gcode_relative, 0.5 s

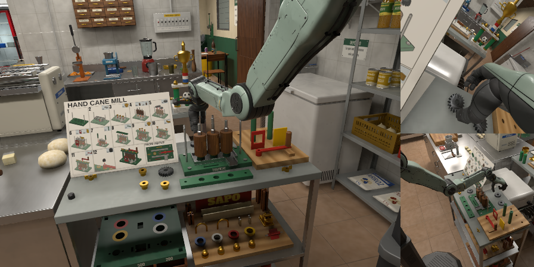R 764 -220 51, -1 0 -100, 80 -59 -1, 65, tips 19 14 148, 31 98 150, 8 99 150, -13 48 80. Camera -122 492 515, 71 -59 -39, -66 -75 -5

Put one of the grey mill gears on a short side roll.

G91 G1 X-0.2 Y0.0 Z-17.2 A0.0 B0.0 C0.0 S65.5
